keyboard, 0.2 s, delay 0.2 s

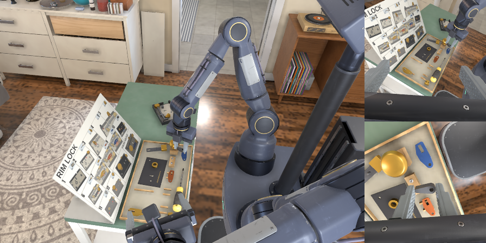R 15 847 724, 0 100 0, 90 0 -44, 32. L -44 557 294, -22 50 84, 94 -11 32, 110. Base. Camera 948, 2 69 72, 100 -3 0

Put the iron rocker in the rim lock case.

R> a16 f1 w51 e23 x32
